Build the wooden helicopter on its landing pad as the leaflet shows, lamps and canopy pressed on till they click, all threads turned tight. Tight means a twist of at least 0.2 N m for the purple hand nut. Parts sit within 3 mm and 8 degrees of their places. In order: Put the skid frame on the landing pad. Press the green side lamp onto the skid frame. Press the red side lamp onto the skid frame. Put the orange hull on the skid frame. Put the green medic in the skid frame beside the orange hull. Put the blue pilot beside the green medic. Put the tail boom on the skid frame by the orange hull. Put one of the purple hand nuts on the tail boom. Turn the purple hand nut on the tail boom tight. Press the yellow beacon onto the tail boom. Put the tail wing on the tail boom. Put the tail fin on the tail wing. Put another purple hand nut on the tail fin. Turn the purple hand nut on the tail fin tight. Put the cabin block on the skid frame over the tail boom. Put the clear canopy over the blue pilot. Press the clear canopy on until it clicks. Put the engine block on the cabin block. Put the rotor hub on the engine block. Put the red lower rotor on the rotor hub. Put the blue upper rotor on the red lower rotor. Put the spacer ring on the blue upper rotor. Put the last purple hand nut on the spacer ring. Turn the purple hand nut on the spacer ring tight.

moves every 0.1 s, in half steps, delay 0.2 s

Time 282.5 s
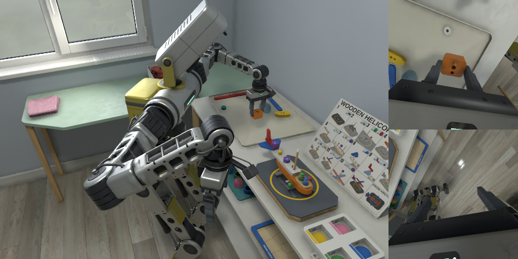C535 R507647382500600500466500406110e442623374 L571697571500600500407500463052e520634621

L516456401500502500500
L513456400e578464437
L513454400e570458434
L511452401
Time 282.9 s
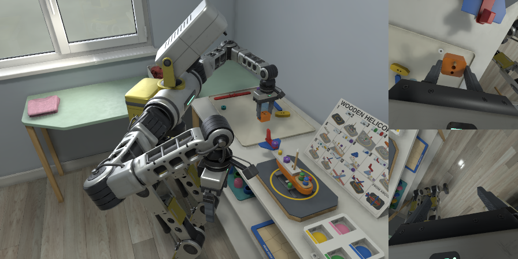C535 R507647382500600500466500406110e442623375 L574688550499600500407500464052e538629611

L509450402499502498500
L511454401
L513458400498502501500
L517468395e542470405
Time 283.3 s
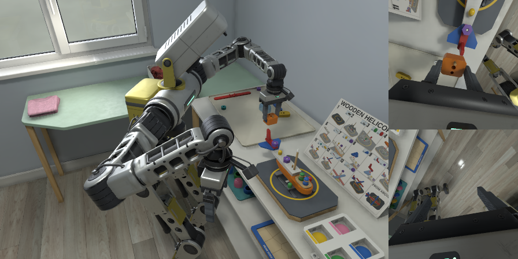C535 R507647382500600500466500406110e443623374 L577678529500600501406500465052e553620596

L522474395500502500500
L528480395
L531486395
L533492399497502499500
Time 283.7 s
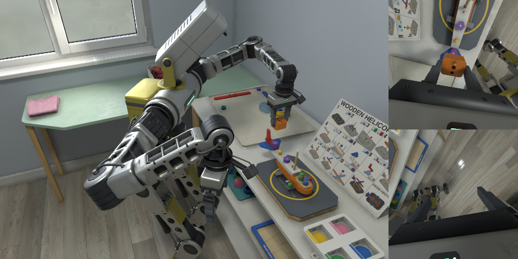C535 R507647382500600500466500406110e443623374 L581670507499600501406500466052e562614575

L532498406
L528504421e504502413
L524510437e499502429
L516516461
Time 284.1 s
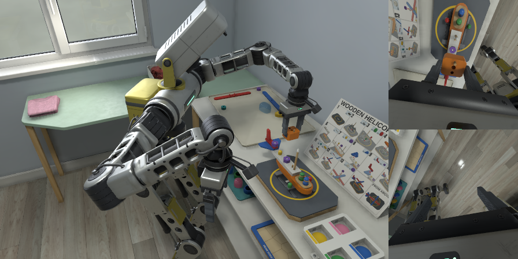C535 R507647382500600500466500406110e443623374 L587668485499600500406499467052e566614553

L508520480
L505514493
L502506499
hold
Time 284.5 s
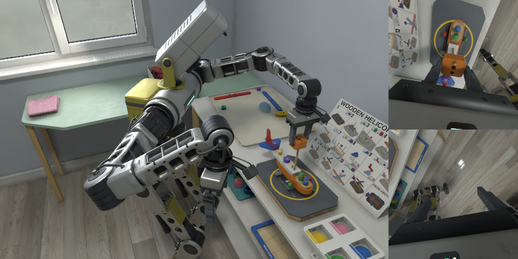C535 R507647382500600500466500406110e443623374 L590671475499600500406499467052e566615543

hold
hold
hold
hold
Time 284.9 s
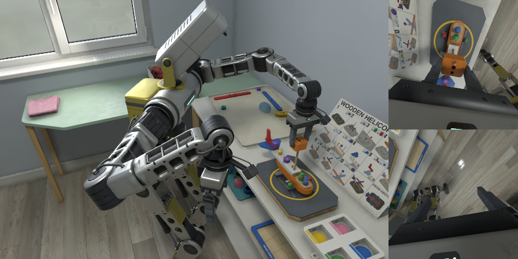C535 R507647382500600500466500406110e443623375 L591672475500600500406500467052e566616543

L502500499
L504500498
L502502499
L500506500
L500510500
L500512500
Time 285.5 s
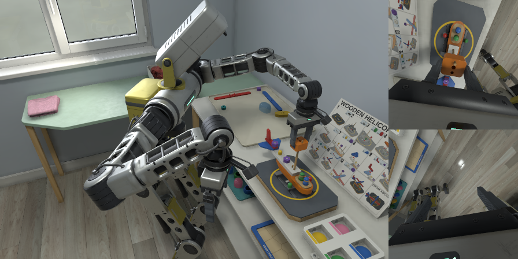C535 R507647382500600500466500406110e443623375 L591672475500600500406499467052e566616542

L500512500
L500512500
L500512500
L500512500
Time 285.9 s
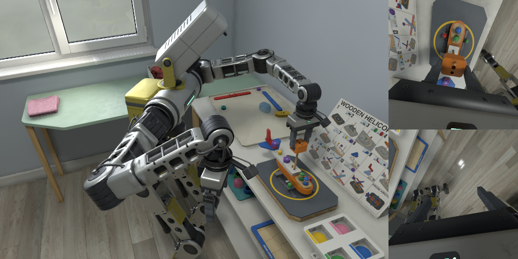C535 R507647382500600500466500406110e443623375 L591675475500600500406500467052e566617542

L500512500
L500510500
L500510500
hold
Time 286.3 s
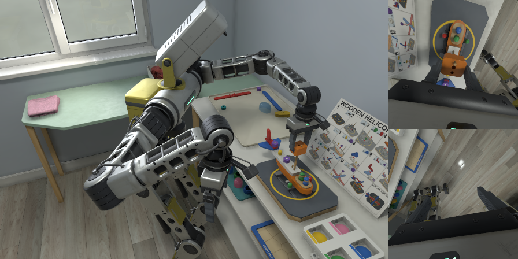C535 R507647382500600500466500406110e443623375 L591678475500600500406499467052e566619542

hold
hold
L500514500
L500530500
L500546500
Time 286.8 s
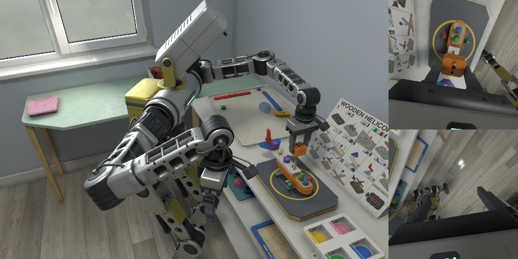C535 R507647382500600500466500406110e443623375 L591679475500600500406500467052e566619542

L500552500
L500554500e503524496
L500550500e502518495
L500538500
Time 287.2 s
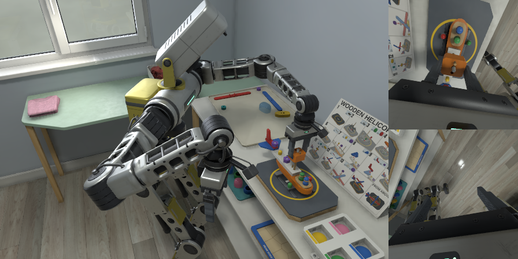C535 R507647382500600500466500406110e443623374 L591687475500600500406500467052e567624542

L498526501
L500512500
L500504500
hold
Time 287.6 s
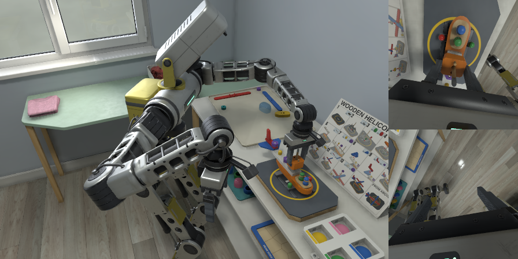C535 R507647382500600500466500406110e443623374 L591696475500600500406500467052e567627542

hold
L500502500
L500506500
L500510500
L500512500
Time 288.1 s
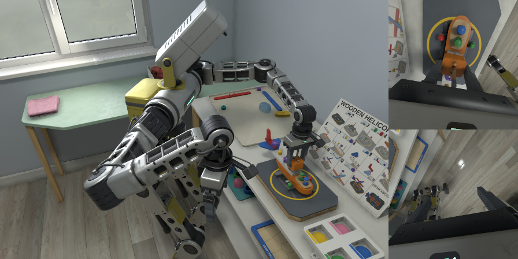C535 R507647382500600500466500406110e443623375 L591696475500600500406500467052e567628542

L500512500
L500510500
L500508500
L500506500
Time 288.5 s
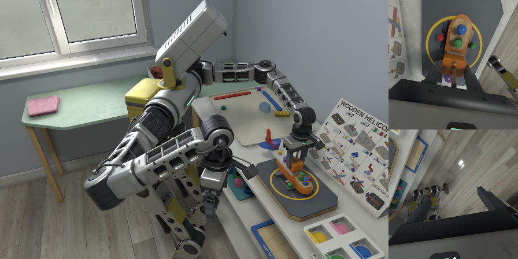C535 R507647382500600500466500406110e443623375 L591699475500600500406500467052e567629541

L500504500
L500502500
L500502500
hold
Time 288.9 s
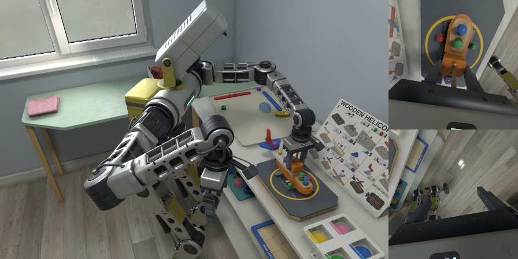C535 R507647382500600500466500406110e443623375 L591700475500600500406500467052e567630541

hold
L500502500500500500510
L500502500500500500508
hold
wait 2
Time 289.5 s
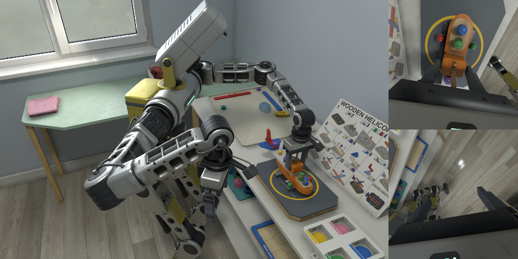C535 R507647382500600500466500406110e443623375 L591700475500600500406500467060e567630541

hold
L500482500
L500462504
L501446520
L501444542501500502510
L501466571501498502500e500474572
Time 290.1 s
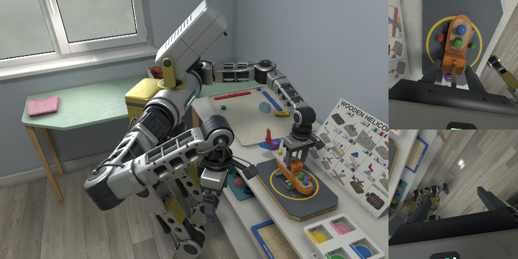C535 R507647382500600500466500406110e443623374 L591697475500600500406500467060e567628542

L500496596500496500500e498484590
L501514606500496500500e492494600
L502518608500496500500
L501518606500496500500
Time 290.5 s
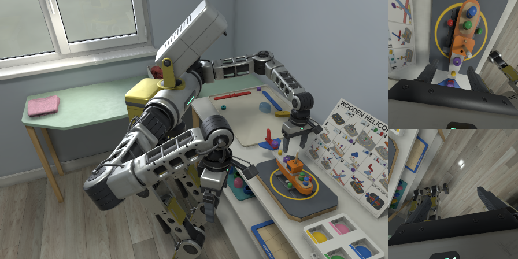C535 R507647382500600500466500406110e443623374 L591690489500600500406500465070e568623556

L500516607501496502500
L500516609501496502500
L502516608500496500500e463506583
L501516606500496500500
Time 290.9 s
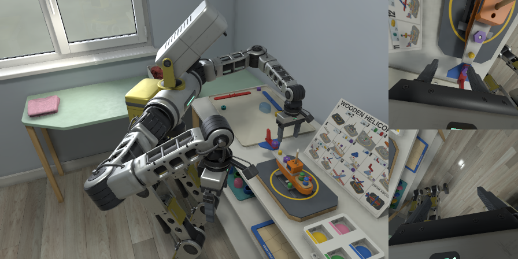C535 R507647382500600500466500406110e443623374 L591693512500600500407499463070e563624577

L501516606502496499500
L501518606503494501500
L501516606
L501516606500496500500
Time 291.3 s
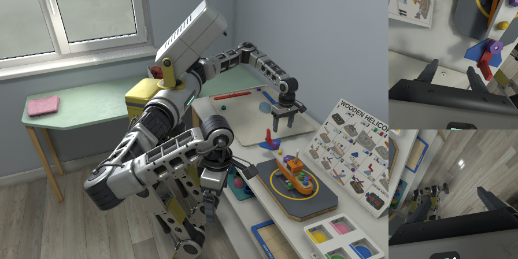C535 R507647382500600500466500406110e443623374 L592697535500600500408500460070e554627595

L501516606500496500500
L502516608500496500500
L502516608502496499500
L501516606502494499500
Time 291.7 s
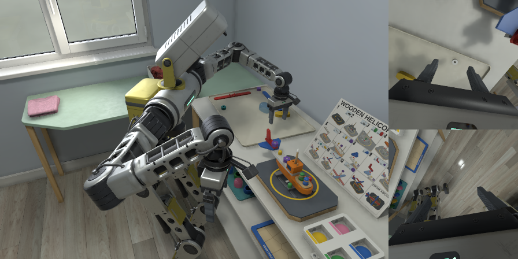C535 R507647382500600500466500406110e443623374 L592700558499600500410499457070e543630608

L501514606
L501516606500496500500
L501516606500496500500
L501516606500494500500
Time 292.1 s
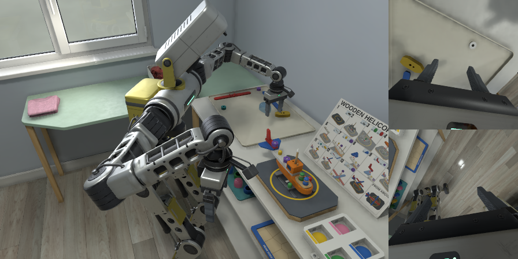C535 R507647382500600500466500406110e443623374 L592704581500600500411500454070e532633616

L501516606
L502516604502496499500
L503514601502496499500
L501514589500496500500
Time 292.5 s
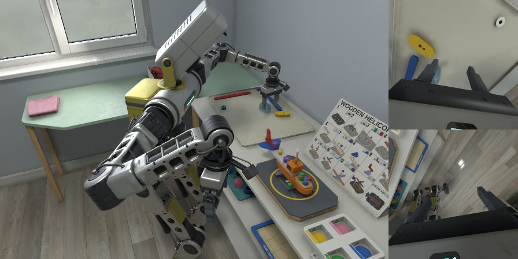C535 R507647382500600500466500406110e443623374 L592707604499600499413499451070e525634619

L500510572500496500500
L500508549
L501504533
L502502517
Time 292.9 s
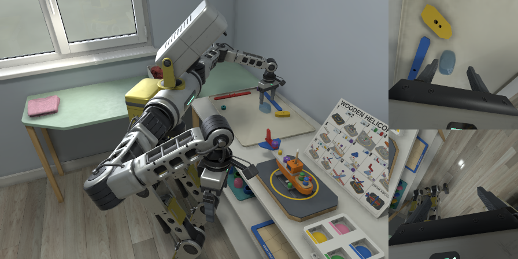C535 R507647382500600500466500406110e443623374 L593710623500600499414499449070e524635620

hold
hold
hold
hold
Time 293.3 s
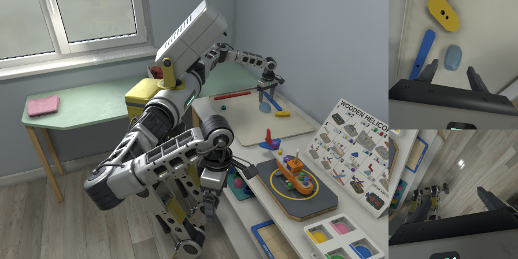C535 R507647382500600500466500406110e443623375 L593710627500600500414500448070e525635620

hold
L500514500500500500497
L501530502
L501546502502502499500
L501554502
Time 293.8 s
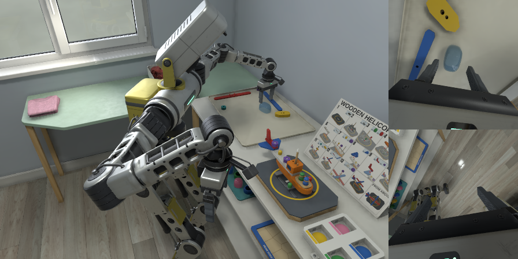C535 R507647382500600500466500406110e443623374 L593712627500600500414500448067e525635619

L500550500
L500538500
L500528500
L500520500
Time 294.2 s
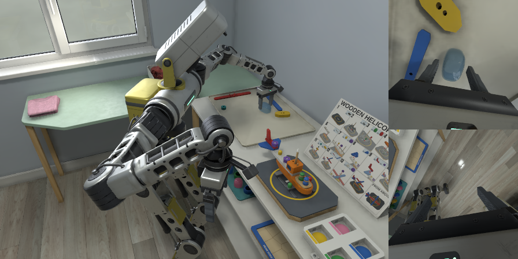C535 R507647382500600500466500406110e443623375 L593723627500600501414500449067e529636618

L500512500
hold
hold
L500500500500500500478
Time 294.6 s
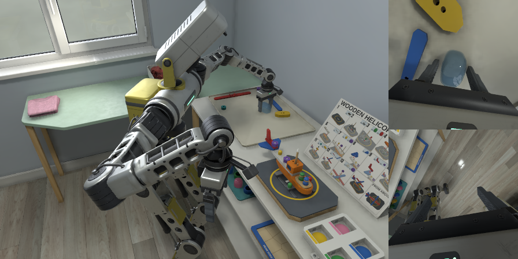C535 R507647382500600500466500406110e443623374 L593726627500600501414500449067e530637616

hold
hold
hold
hold
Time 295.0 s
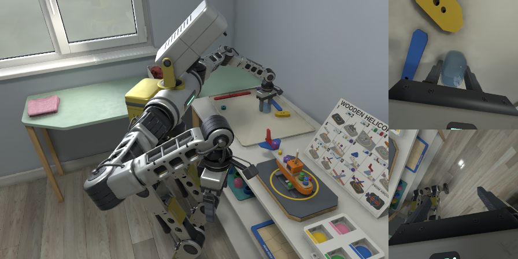C535 R507647382500600500466500406110e443623374 L593726627500600501414500449050e531637616

L500500500500500500493
L500500500500500500504
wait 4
L500482496
L501464488
L502448463
L501444435500502500500
L501450412
